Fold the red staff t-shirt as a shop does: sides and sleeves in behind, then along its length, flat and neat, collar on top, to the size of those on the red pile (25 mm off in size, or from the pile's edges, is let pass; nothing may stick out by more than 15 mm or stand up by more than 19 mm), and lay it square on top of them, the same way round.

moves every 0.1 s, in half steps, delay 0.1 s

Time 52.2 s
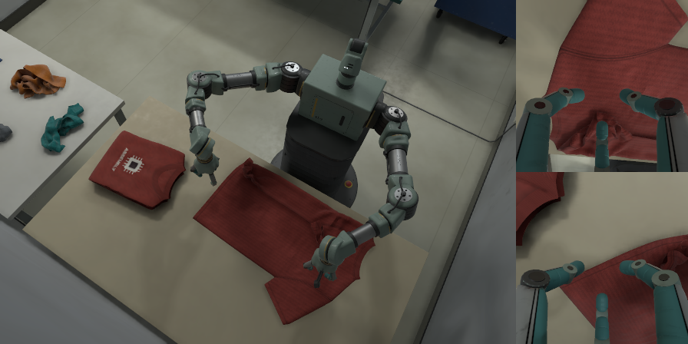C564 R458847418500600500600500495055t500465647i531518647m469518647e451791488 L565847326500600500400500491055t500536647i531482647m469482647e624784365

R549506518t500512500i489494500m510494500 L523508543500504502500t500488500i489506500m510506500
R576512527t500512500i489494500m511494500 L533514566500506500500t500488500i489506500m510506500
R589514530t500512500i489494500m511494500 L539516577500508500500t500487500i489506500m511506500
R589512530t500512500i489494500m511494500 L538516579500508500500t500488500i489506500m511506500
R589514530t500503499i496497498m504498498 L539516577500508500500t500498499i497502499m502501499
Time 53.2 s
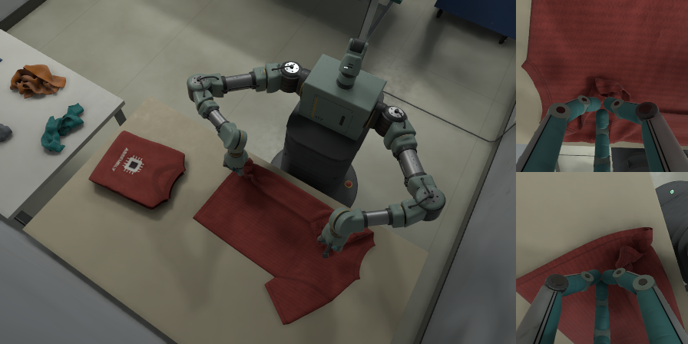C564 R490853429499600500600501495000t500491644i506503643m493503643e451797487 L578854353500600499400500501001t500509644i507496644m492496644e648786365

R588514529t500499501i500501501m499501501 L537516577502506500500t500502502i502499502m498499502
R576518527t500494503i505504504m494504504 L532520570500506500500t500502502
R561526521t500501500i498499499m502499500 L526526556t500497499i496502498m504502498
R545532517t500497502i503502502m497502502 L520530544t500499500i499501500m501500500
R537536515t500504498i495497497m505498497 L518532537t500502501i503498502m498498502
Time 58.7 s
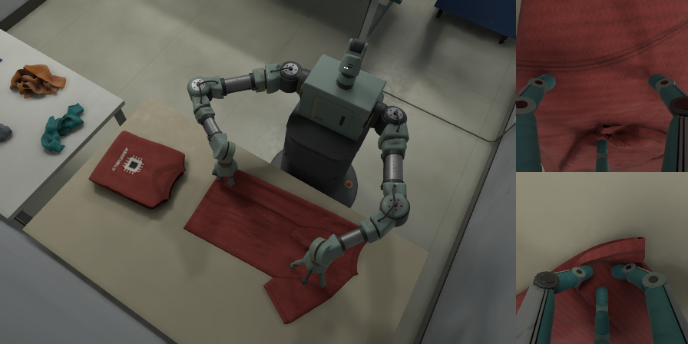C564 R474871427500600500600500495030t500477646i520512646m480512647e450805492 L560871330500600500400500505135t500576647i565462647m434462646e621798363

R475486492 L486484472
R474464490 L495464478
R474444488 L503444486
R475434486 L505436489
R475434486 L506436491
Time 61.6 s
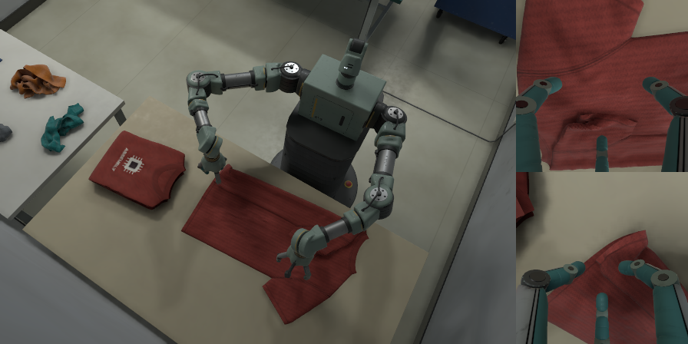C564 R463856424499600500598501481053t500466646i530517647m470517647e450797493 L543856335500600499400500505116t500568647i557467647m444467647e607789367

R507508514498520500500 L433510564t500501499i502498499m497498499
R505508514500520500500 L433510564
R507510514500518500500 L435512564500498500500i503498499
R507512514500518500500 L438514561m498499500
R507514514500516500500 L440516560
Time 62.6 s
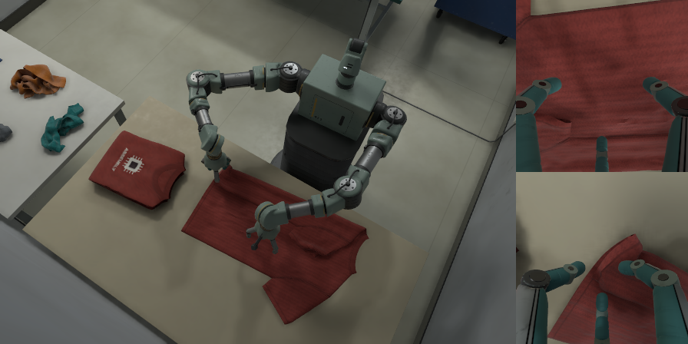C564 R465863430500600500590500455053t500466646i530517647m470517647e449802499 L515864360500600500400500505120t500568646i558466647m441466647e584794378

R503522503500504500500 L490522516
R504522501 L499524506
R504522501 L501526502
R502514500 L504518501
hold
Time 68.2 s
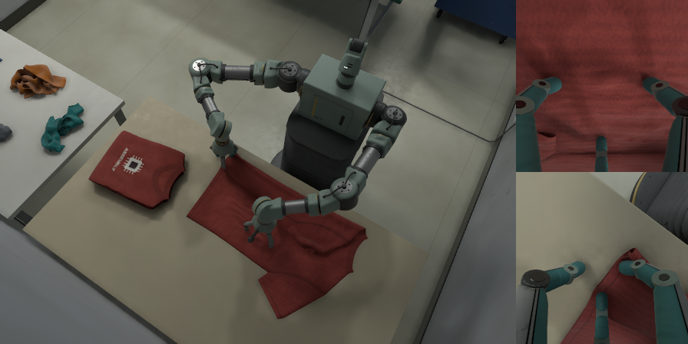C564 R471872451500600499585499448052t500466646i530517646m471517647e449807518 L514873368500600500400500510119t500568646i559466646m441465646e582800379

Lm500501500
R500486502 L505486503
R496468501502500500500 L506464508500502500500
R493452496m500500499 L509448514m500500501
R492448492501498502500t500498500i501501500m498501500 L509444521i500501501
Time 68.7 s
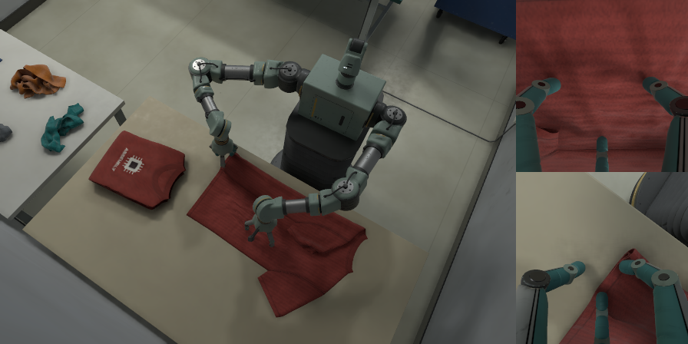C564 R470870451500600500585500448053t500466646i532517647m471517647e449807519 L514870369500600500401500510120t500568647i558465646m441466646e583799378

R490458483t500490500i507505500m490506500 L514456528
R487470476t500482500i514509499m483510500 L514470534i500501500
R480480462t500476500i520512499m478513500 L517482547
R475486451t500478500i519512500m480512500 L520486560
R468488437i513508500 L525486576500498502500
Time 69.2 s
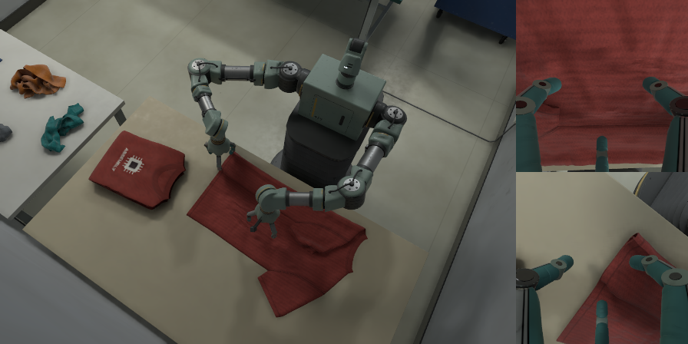C564 R467863446500600500586501449093t500444647i547527647m453527647e449804515 L516863376500600500401500511120t500568647i558466647m441466647e586792377

R465488426500500500500 L528488587
R461488414 L528490595
R457490407 L527492601
R457492405 L522492604
R457492407 L520494606
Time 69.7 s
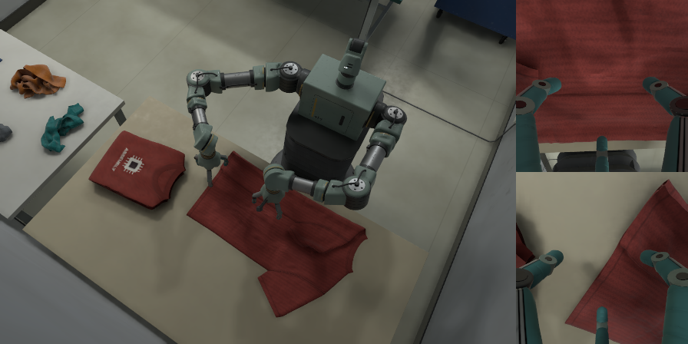C564 R457861426500600501586500449114t500435647i556532647m444533647e449803496 L522861398499600499400499510120t500568647i558466646m441466647e588789376

R463494415 L513494600500498498500
R469494423 L507496590
R483496436 L492496583
R495496445 L481498580
R517500448 L463500584
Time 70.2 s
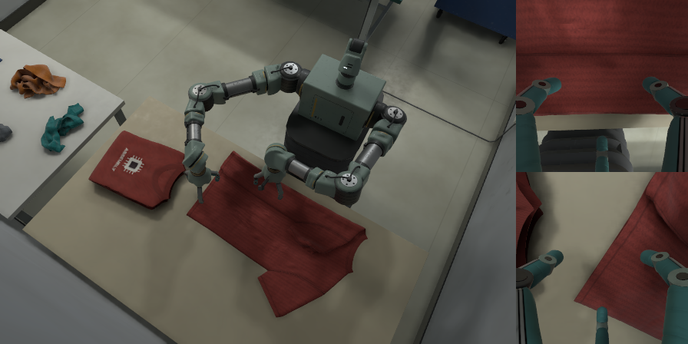C564 R450860410500600501586500449114t500435647i556532647m444533647e452802482 L522860417500600499400500509120t500568647i558466646m441466647e582789379

R538502445 L449502584
R560506440 L440504584e427520565
R570508439 L437506580
R572512441 L444508571
R566514448 L450510560
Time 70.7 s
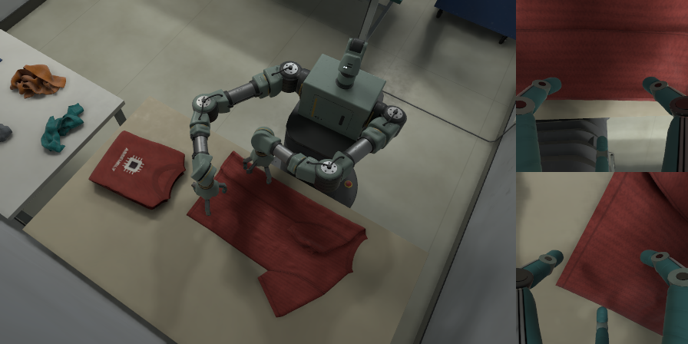C564 R460862397500600500586500449114t500435647i556532647m444533647e457803469 L510862435500600500400500509120t500568647i558466646m441466647e567792392

R553516459 L464512547
R538518470 L475514533
R523528481 L487524521
R515538487 L495538513
R510534494 L499536506
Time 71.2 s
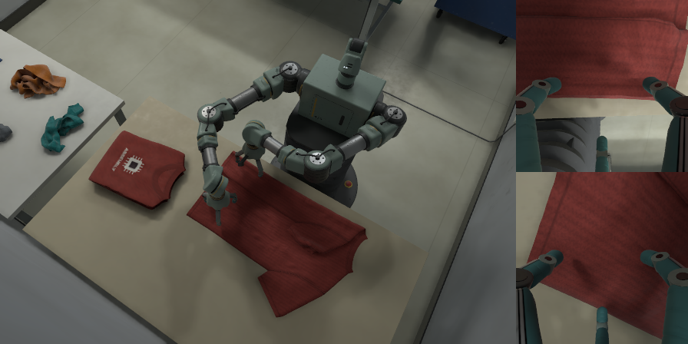C564 R469867389500600500586501449114t500435647i556532647m444533647e462806460 L503866443500600500400500509120t500568647i558466646m441466647e559795402

hold
hold
hold
hold
hold
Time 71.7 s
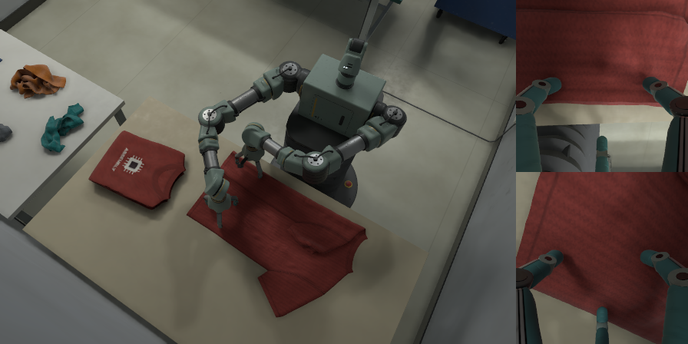C564 R470871389500600500586500449114t500435647i556532647m444533647e463809459 L503870444500600500400500509120t500568647i558466646m441466647e558798403

hold
hold
hold
L502496499
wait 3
R502498500 L502498500
R502500500 L502502500
R502504500 L501504502
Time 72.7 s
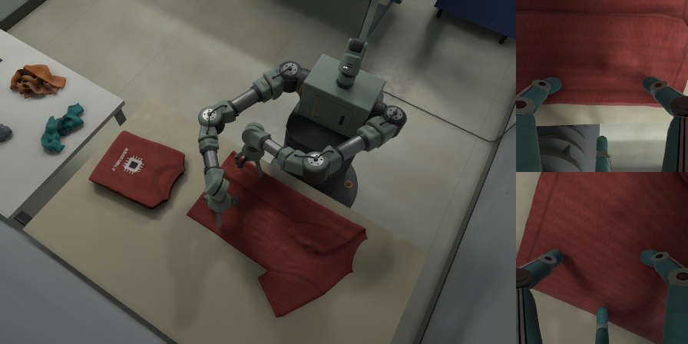C564 R470871389500600500586500449114t500435647i556532647m444533647e463809459 L502870443500600500400500509120t500568647i558466646m441466647e558798403

R504506501 L503506503
R503506503 L504506501
R503506503 L504506501
R501504502 L502506500
R502504500 L502504500
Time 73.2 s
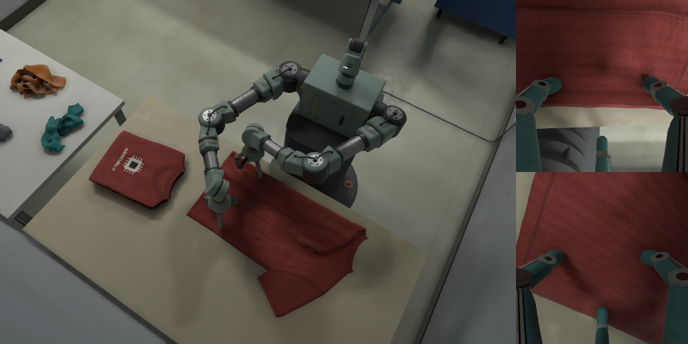C564 R470873389500600500586500449114t500435647i556532647m444533647e463810459 L503872444500600500400500509120t500568647i558466646m441466647e558799403

hold
L502500500
L502500500
hold
L504500501
Rm499499500 L507500506t500500499
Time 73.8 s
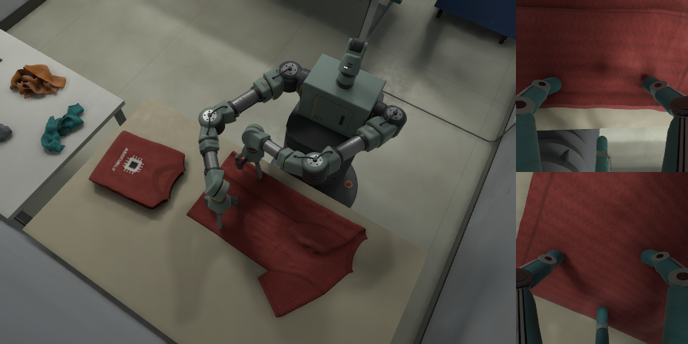C564 R470873389500600500586500449115t500435647i557532647m444533647e463810459 L502872444500600500400500509120t500568647i558466646m441466647e558800403

L508502508
L509502513
Ri500501500 L509500513
L511498513
L511498513
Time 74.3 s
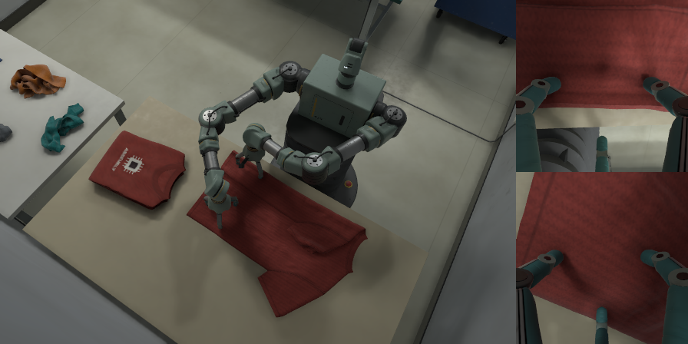C564 R470873389500600500586500449115t500435647i557532647m443532647e463810459 L503873445500600499400500509120t500568646i559466646m441466647e558800403

L509500513
L509500513t500499501i499501501
L509498513
Rm500501500 L511498513
L511500513
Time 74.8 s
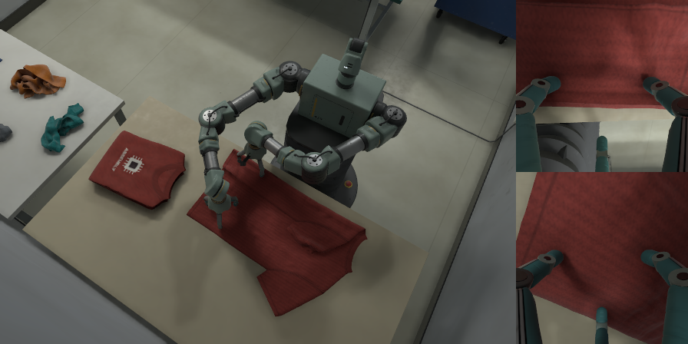C564 R470873389500600500586500449115t500435647i557533647m443532647e463810459 L505873448500600499400500509121t500568647i560466646m441466647e558800404

L511500513
L511500513
L511498515i497500500
L509500513
Ri499500500 L509500513
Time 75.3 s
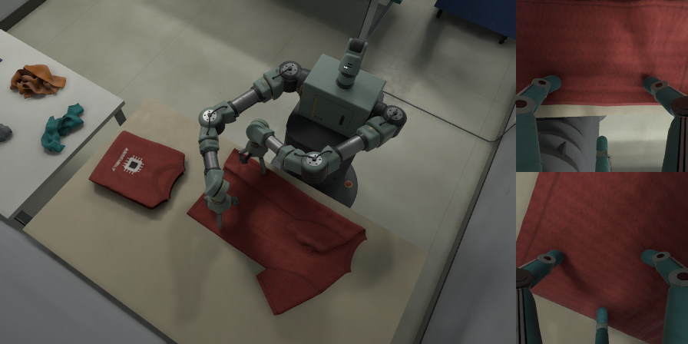C564 R470873389500600500586500449115t500435647i557533647m443533647e463810459 L507873450500600499400500509121t500568647i560467647m441466647e557800404

L511500513i497499501
L511498513
L508498510t500498500
hold
Ri498500500
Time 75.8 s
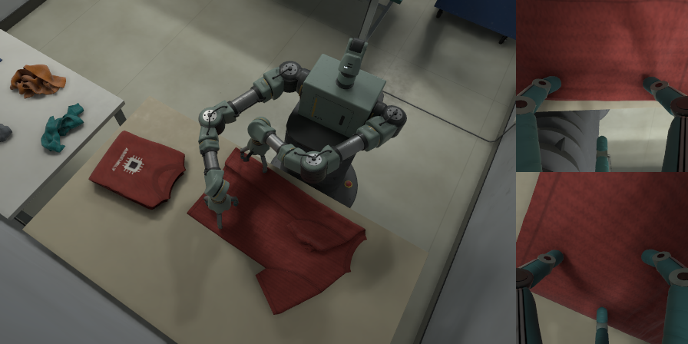C564 R470873389500600500586500449116t500435647i558533646m443533647e463810459 L508873453500600499400500509120t500568647i560466647m441466647e557800404

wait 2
Rt500499500 L504476501
Ri498499501 L503454497i496500500
L504440493502500500500
R504498501 L505444489t500501500i501500500
Rm501500500 L510458486
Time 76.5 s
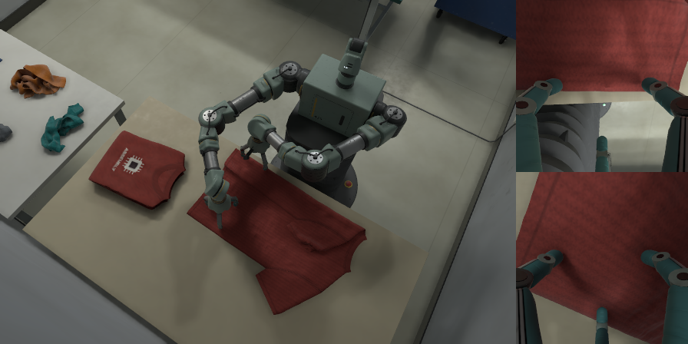C564 R470873389500600500586500449115t500434647i557533647m443533647e463810459 L508867452500600500400500509117t500567647i556466647m441466647e558796404

R502496500 L514472483t500497500i498503500m503502500
L522482477t500495500i498503500m504502500
Rt500501500 L530484468
Ri499500500 L541486457500498500500t500497500i497502500m504502500
R504492501m500499500 L550486448m504502500
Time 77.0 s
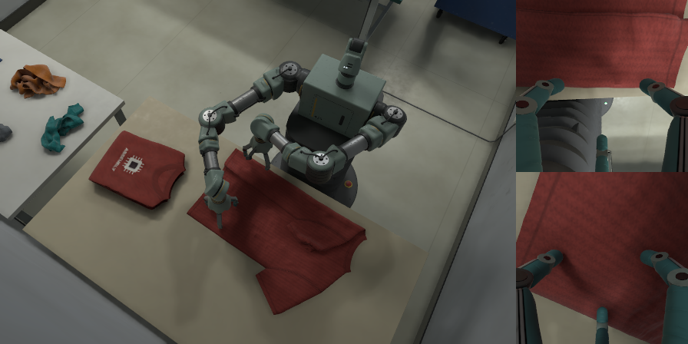C564 R470873389500600500586500449114t500434647i556532647m444533647e463810459 L512860447500600500400500509111t500563647i555468647m444468647e563791397

R503472503 L560488440t500498500
R503452505500498500500 L567488434t500501500i499500500m501501500
R502442507500496500500i501500500 L578488426t500495500i492505500m508505500
R506448510500494500500 L583490419t500498500i499501500m501500500
R512460517500492500500 L587490412t500494500i494504500m507504500e600498426
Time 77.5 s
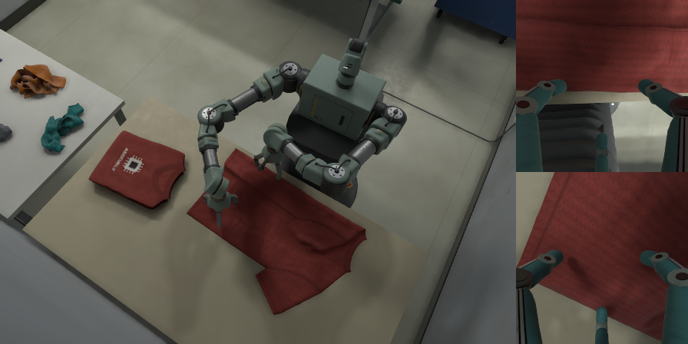C564 R470867389500600500586500450114t500435647i556533647m444532647e462806459 L524858434499600500400499508104t500561647i552470647m449470647e574789386

R518470527500490500500t500496500i504502500m496502500 L588492408t500501500i503498500m497498500
R529476542500488500500t500491501i511506500m489507500 L589492404
R540478555500488500500t500487501i514508500m486508500 L587492404
R551480570500488500500 L583494403
R559482578500488500500t500494500 L578494406500498500500
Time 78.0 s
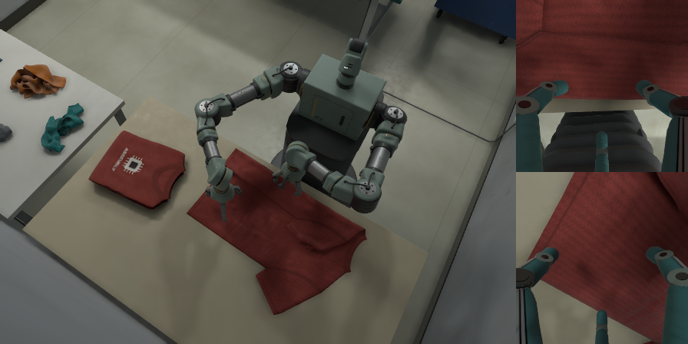C564 R474860396500600500590500457135t500426647i566538647m433538647e459803465 L543857414499600501400499508102t500559647i551470647m449470647e598787371

R566486586502486500500t500495499m499501500 L568496407
R568488586502484499500t500497499 L559496411
R567490580502484499500 L543498416
R563492571500486498500 L530498419
R557494555500488500500 L514498415500500498500
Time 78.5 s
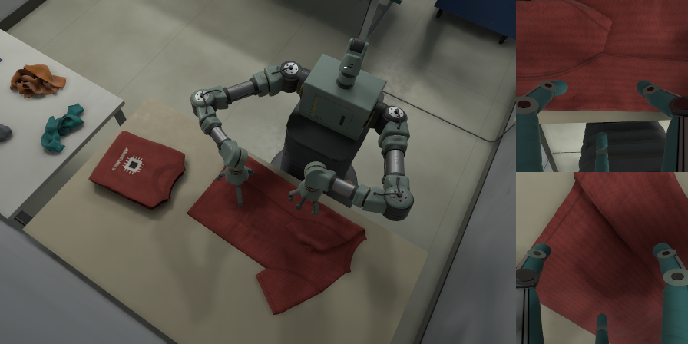C564 R488858414500600500594501467142t500418647i571541647m429541646e454802475 L558856393499600501400499507103t500560647i552470647m448470647e622786365

R553496537500488500500 L502500408500498498500
R557496518502490500500 L492500397
R568498506502492499500 L486504390
R583498496500494498500 L478504386
R594500488500494498500 L476506387500500500500
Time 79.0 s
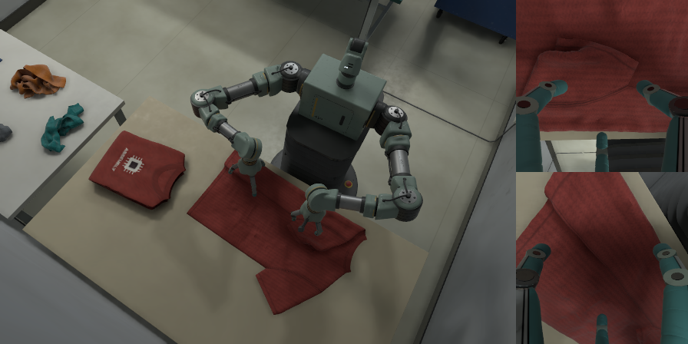C564 R500857422499600500597501475142t500418647i571541647m429541646e455803474 L558857372500600502400500506103t500560647i552470647m448470647e627786364

R606500478500494500500 L475506393
R614500472500494500500 L477506400500498500500
R623500466500494500500 L480508413
R627500461500494500500 L481508425
R630502455500494500500 L485510443498500500500
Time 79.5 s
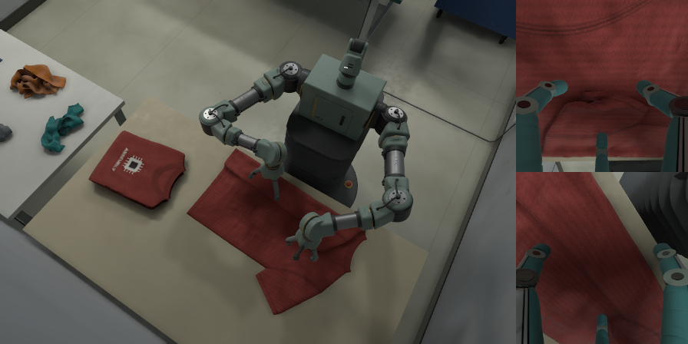C564 R524858417499600501598501479142t500418647i571541647m429541646e466806454 L553859348501600503400501505103t500560647i552470647m448470647e620788365

R631502453500494500500 L490512456
R629504453499494498500 L496518472
R627504453499494498500 L498524483500500500500
R622504454498494500500 L502538492
R616504456500494500500 L501548496
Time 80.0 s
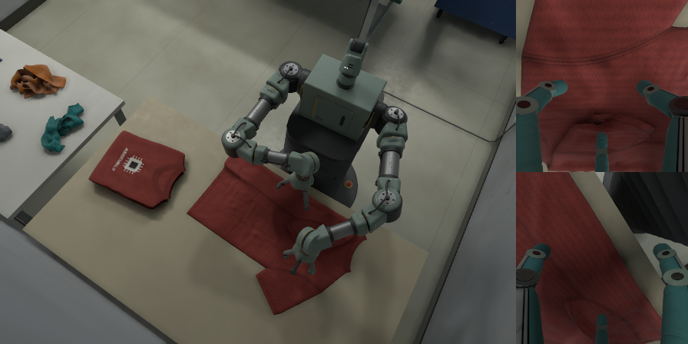C564 R552859406500600501599500484142t500418647i571541647m429541646e488807432 L550863338501600502400501506103t500560647i552470647m448470647e613791365

R607504458 L502540500
R598506462499496498500
R589506466498494500500
R579506470498494500500
R570506476498494500500
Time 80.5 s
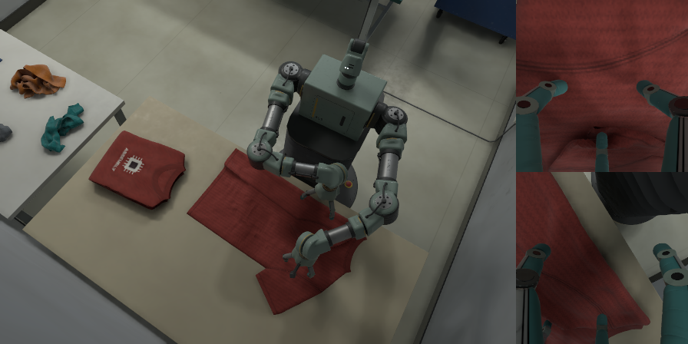C564 R576861396500600501599501488142t500418647i571541647m429541646e511808421 L551870337501600503400501505103t500560647i552470647m448470647e613796365

R559506479
R547508485498496500500
R538512487
R531530491
R524546495
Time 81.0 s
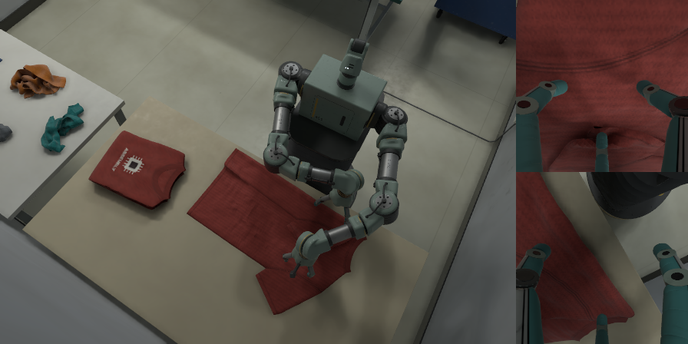C564 R589863391499600501600501491142t500418647i571541647m429541646e525808418 L551870337501600503400501505103t500560647i552470647m448470647e613796365

R513540499
R504520501
hold
hold
hold
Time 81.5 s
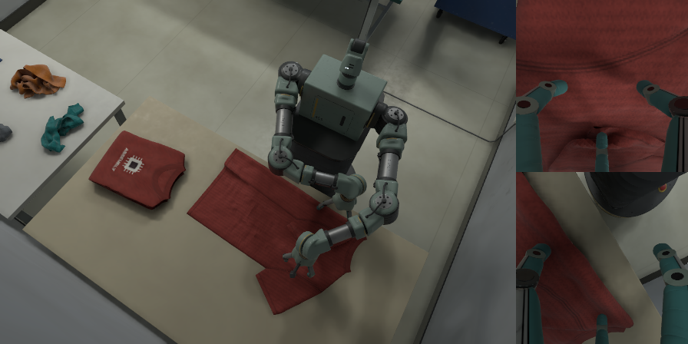C564 R592870390499600500600501491142t500418647i571541647m429541646e528812417 L551870337501600503400501505103t500560647i552470647m448470647e612796365

hold
hold
R497496503 L499498506
hold
hold
L499496504
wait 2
R500500502 L501498504
R500502502 L502502507
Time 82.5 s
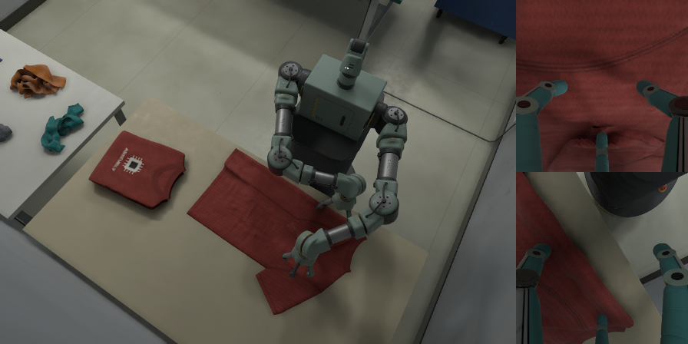C564 R592869390499600500600501491142t500418647i571541647m429541646e528812418 L550870337501600503400501505103t500560647i552470647m448470647e612796365

R500504502 L504504509
R499506504 L503506511
R499506504 L504506509
R499506504 L502506507
R500504502 L501506504
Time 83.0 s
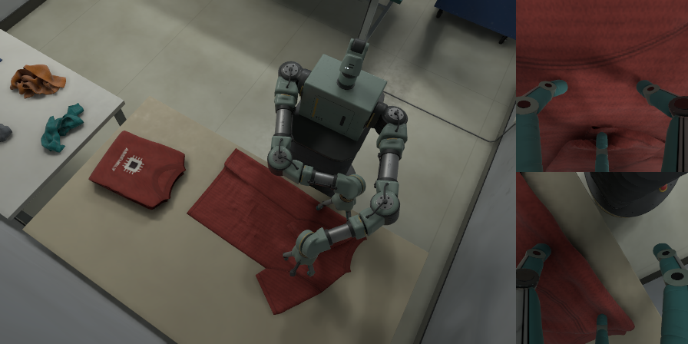C564 R592871390499600500600501491142t500418647i571541647m429541646e528813418 L551872339501600503400501505103t500560647i552470647m448470647e613796365

hold
R500500502 L499502504
R499500504
L501500504
R499500504 Li500500499
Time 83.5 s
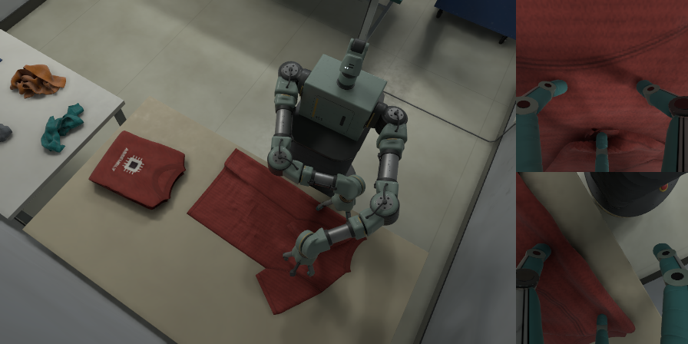C564 R592872390499600500600501491142t500418647i571541647m429541646e528814418 L551873339501600503400501505103t500560647i552470647m449470647e613797365

R501500504
R502500507
R505500512 L499500504
R507500514 Lm499500500
R506500516
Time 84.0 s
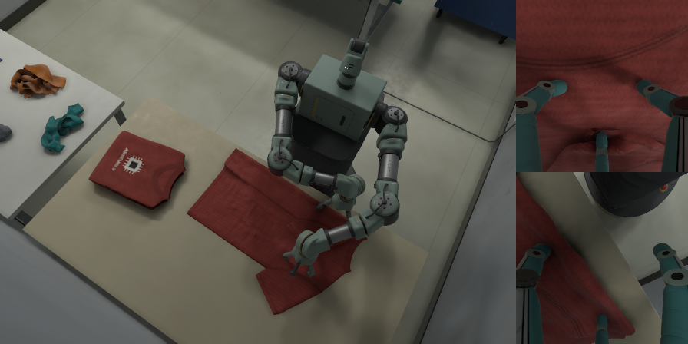C564 R593872391499600500600501491142t500418646i571541647m429541646e528814418 L551873339501600503400501505103t500560647i552470646m449470647e614797365

R507500514
R507500514
R509500514 Li499500501
R506498516m502500501
R506498516 Li499501501
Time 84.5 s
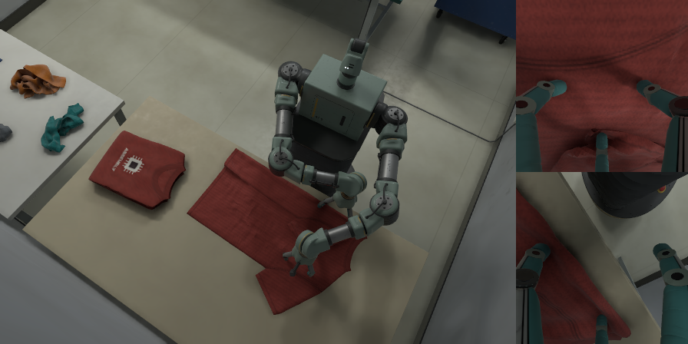C564 R594873394499600500600501491142t500417646i571541647m428541646e529815418 L551873339501600503400501505104t500560647i552470646m448470647e613797365

R507498514
R507500514 L501498502m500501499
R509500514t500501501m503499501
R509500514
R509498514t500502501
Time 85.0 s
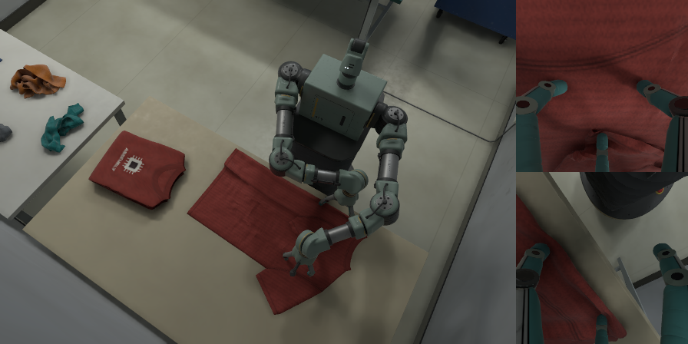C564 R596873397499600500600501491142t500417646i571541647m428541646e530816418 L551873339501600502400501505104t500560647i552470647m447470646e614797365

R506498516m503500501
R506500516
R506500516 Lm501500501
R505500512
hold
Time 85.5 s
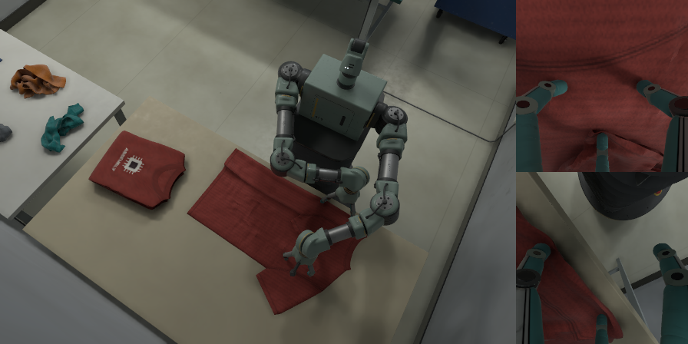C564 R598873399499600500600501491142t500418647i571541647m429541647e531816418 L551873339501600502400501505104t500560647i552470647m447470646e614797365

hold
Rm503501501
Rt500502500
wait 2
Lm502500501
hold
Rm504501501 Li500500499m502500500
hold
R499488504t500501501 L500494502
R495460503 L498484501
R490438500502498499500t500500501 L498470501
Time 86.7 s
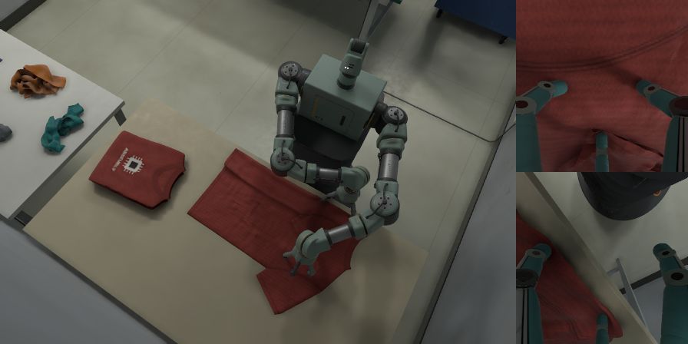C564 R598871400499600500600501491142t500419647i571541647m431542647e531815418 L551872339501600503400501505103t500560647i551470646m449470647e614797365

R482436498500496498500t500499500m499500500 L498462501i501500501
R475450500500492498500m498499499 L498460500m499500500
R466464504500490500500m497499499 L498468500500498500500
R453472507500486500500 L499474498500494502500
R439478512500486500500 L499480498497490503500
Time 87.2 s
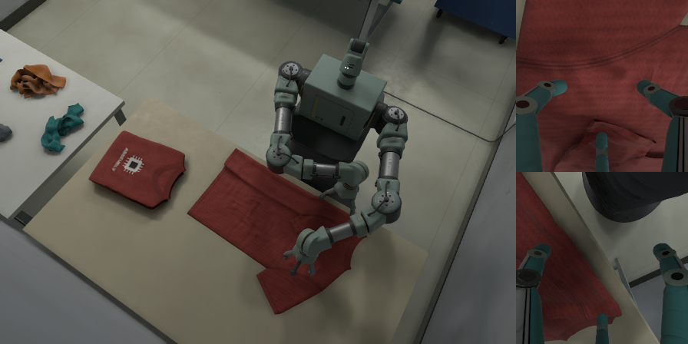C564 R593861399500600500600500496142t500418647i571541647m430541647e527808417 L551866338501600503400501505104t500560647i553470647m449470647e614793365

R428478517500484500500t500507500i494497500m506497500 L499480496497488505500
R416478523500484500500t500512500i490494500m511494500 L500482498497488503500
R403480526500482500500i491495499m510494500 L501482496499488504500t500493500i495503500m505503500
R392482529500482500500t500508499i492495499m509495499 L503482495499488506500t500488500i490505500m510506500
R381482531500482500500t500506499i491495499m510494499 L504484493497486505500t500489500i490505500m510506500
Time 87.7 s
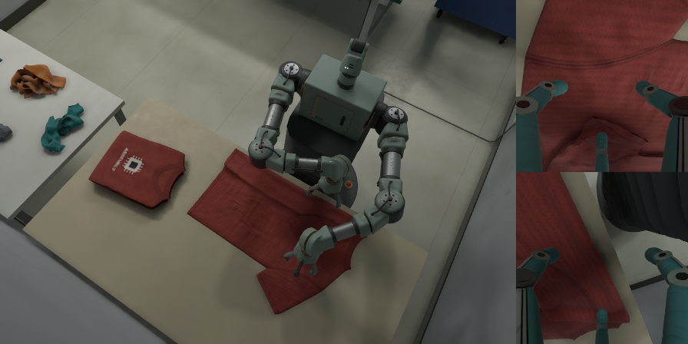C564 R575857403500600500600500509124t500430647i561535647m440535647e510804421 L551862337498600501400498496098t500556647i550471647m450471647e615791365

R375484533500482500500t500505500i490494500m510494500 L506484493497486505500t500493500i496502500m504503500
R370486534502482500500t500506500i490494500m511494500 L506484491497486505500i496502500m503502500
R368488534502482500500t500507500i489494500m511493500 L506482491499486506500t500499500i490506499m509505499
R369488530502480500500t500508500i490494500m511494500 L509484488499484506500i499501500m501501500
R372490527500480500500t500508500i491495500m505497500 L511484488497484505500i500501500m499500500
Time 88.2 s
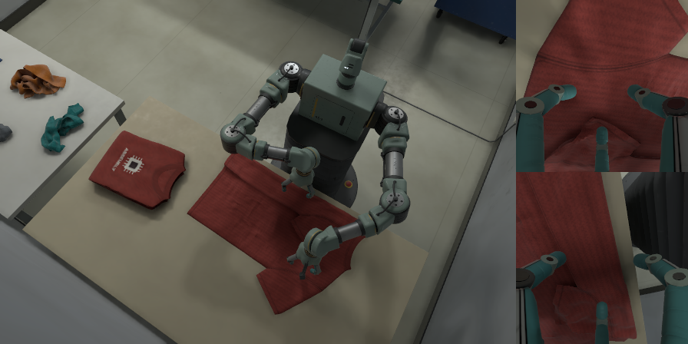C564 R544854411501600501597499524091t500441647i545526647m457525646e480799438 L552859334493600499402493484074t500547647i538478646m462478646e620790364

R380490518500480500500t500508500i496498500m504498500 L512486486496484507500i503499500m497498500
R390492510500480500500t500509500i497498500 L514486485496486507500m499499500
R405494500500480500500t500509500 L516486483498486508500
R423496487500480502500t500503500i491495499m508495499 L517488481497486505500
R438496477500478502500t500501500i499500500m501500500 L517488481497484505500
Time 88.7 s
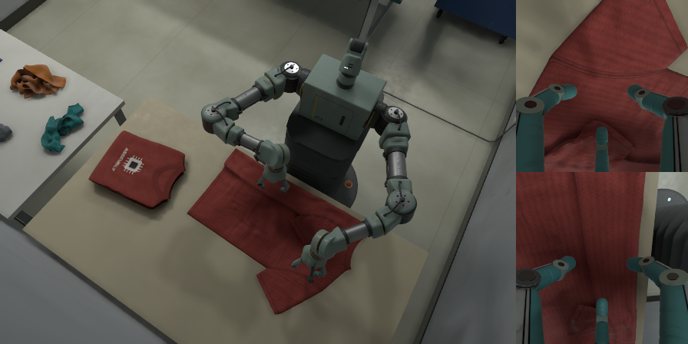C564 R522853412501600501593498538076t500453647i540523647m461523646e467796453 L554857330488599496404488474078t500547647i541477647m459476647e624790364

R450498467497472505500t500502500 L519488480497484505500
R457498459495468505500m497502501 L522490479499484506500
R460498453492466506500 L522490479499484506500
R461498449492468506500 L522490477496486507500
R459500447492468506500 L522490479496486507500
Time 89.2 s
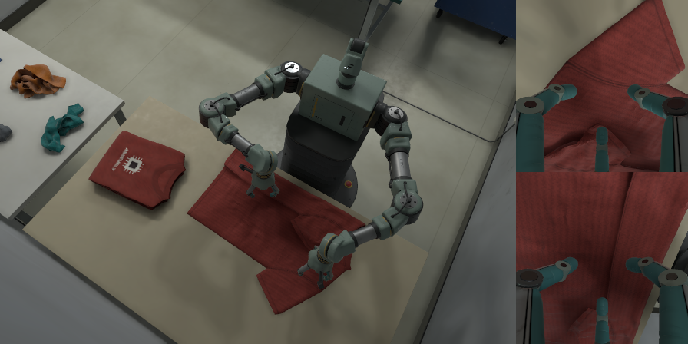C564 R511853403498600498582503557074t500455647i539523647m461523647e464793457 L558855325485599492409483463078t500547647i541477647m459476647e629790363

R458500445492468506500 L522492477497486505500
R458500443492468506500 L524494477499486506500
R457500440492470506500 L523494475499486506500
R457498440492470506500 L525494475497486505500
R457500438493472504500 L524494477497486505500
